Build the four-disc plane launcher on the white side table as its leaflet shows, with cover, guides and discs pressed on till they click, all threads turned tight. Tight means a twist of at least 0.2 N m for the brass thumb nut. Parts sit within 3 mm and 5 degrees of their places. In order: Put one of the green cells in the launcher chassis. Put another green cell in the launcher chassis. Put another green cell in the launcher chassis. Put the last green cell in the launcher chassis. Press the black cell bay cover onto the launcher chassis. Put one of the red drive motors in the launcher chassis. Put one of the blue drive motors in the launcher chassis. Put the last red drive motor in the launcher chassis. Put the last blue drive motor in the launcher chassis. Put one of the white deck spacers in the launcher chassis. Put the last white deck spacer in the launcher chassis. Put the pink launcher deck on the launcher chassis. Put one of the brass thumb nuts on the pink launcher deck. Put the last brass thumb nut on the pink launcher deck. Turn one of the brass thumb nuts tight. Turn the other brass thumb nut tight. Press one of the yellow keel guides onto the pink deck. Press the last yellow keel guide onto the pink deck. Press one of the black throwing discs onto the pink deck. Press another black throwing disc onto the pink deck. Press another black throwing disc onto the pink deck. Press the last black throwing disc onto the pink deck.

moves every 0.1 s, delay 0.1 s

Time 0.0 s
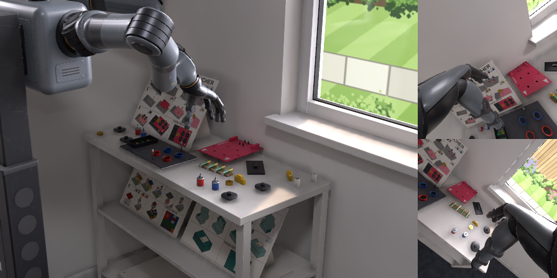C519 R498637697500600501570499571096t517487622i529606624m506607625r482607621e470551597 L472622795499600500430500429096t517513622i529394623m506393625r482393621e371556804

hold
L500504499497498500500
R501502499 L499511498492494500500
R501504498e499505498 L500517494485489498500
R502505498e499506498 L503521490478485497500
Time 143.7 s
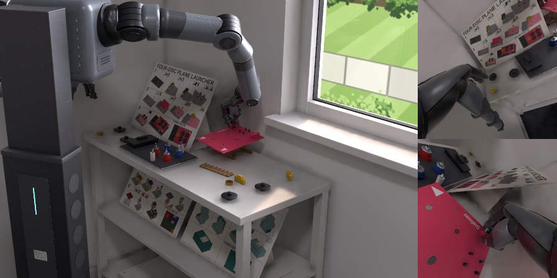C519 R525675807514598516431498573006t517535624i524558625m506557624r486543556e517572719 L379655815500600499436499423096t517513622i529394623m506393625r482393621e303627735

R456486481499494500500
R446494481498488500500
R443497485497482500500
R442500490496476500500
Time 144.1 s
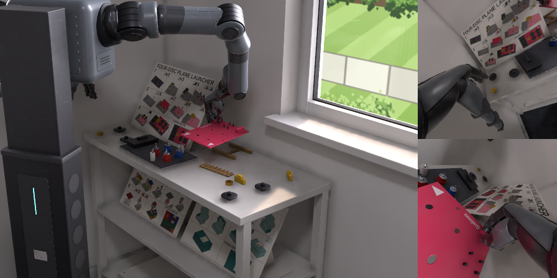C519 R506668800513598516422500563005t517535624i524558625m506557624r486543556e518563712 L379654815500600499436499423096t517513622i529394623m506393625r482393621e303627736

R443500494496472500500e496492524
R445500495496470500500e495494529
R447499494496470500500e493497530 L499500500
R451500493497470500500e491499531 Le500501500
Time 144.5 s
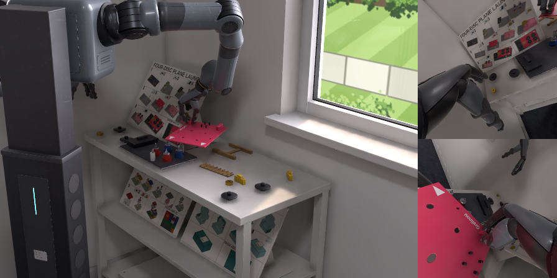C519 R482668796508598516404503527005t518535624i524558625m506556624r486543556e517560720 L379655815499600499436499423096t517513622i529394623m506393625r482393621e303626735

R453499493497469500500
R455500493498469500500 L501500500
R455500493498470499500
R456500493499470499500
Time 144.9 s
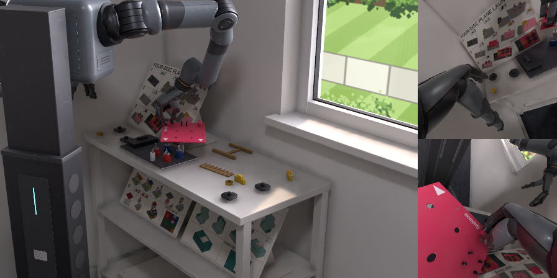C519 R462668793501599516402504482005t518535624i524558625m506556624r486543556e513560733 L379654815499600499436499423096t517513622i529394623m506393625r482393621e303627735

R456500493499470500500
R458502493500472500500
R462504494500475499500t503534484i499482492m500485493
R473508496500482499500
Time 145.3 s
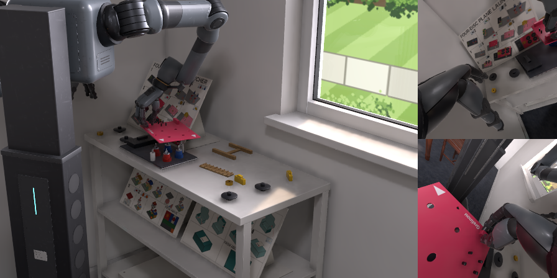C519 R443669789495599515418505443005t518535624i524558625m506556624r486543556e505562747 L379654815499600499436499423096t517513622i529394623m506393625r482393621e303627736

R483511497500489500500
R493508498500495500500
hold
R501500500
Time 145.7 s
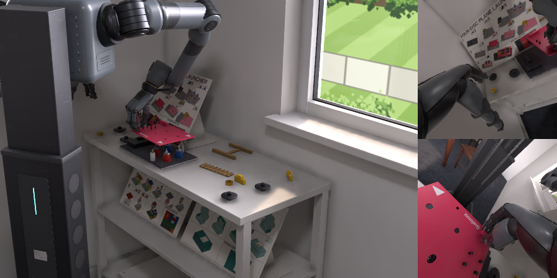C519 R437673788493599515427505431005t517535624i524558625m506556624r486543556e499565754 L379654815500600499436499423096t517513622i529394623m506393625r482393621e303627736

hold
R500501500501500499500
R500508500501499498500
R500515501501499498500 L499500499
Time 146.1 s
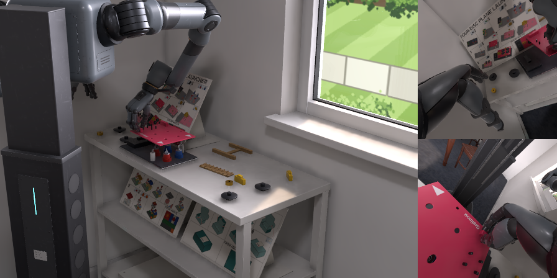C519 R437673788494599515428506431005t517535624i524558625m506556624r486543556e499565754 L379654815500600499436499423096t517513622i529394623m506393625r482393621e303627736

R499516500
R500513500500499499500
R500507500
hold
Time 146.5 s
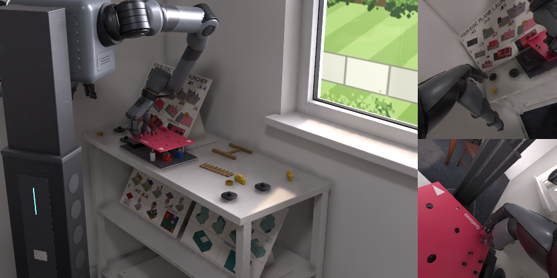C519 R437680789495599516429507430005t517535624i524558625m506556624r486543556e497569756 L379654815500600499436499423096t517513622i529394623m506393625r482393621e303627735

hold
R500499499
hold
hold
hold
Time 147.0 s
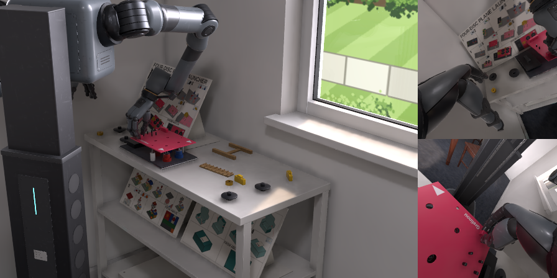C519 R437680789495599516429507430005t517535624i524558625m506556624r486543556e497569756 L379654815500600499436499423096t517513622i529394623m506393625r482393621e303627735

R501499500
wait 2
L501500500
hold
R500501499
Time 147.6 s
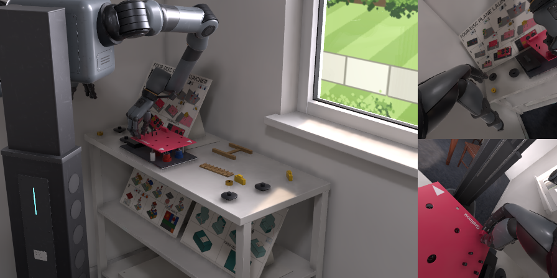C519 R437680789495599516429507430005t517535624i524558625m506556624r486543556e497569756 L379654815500600499436499423096t517513622i529394623m506393625r482393621e303627735

R500504499
R500506499
R500505500
R500504500
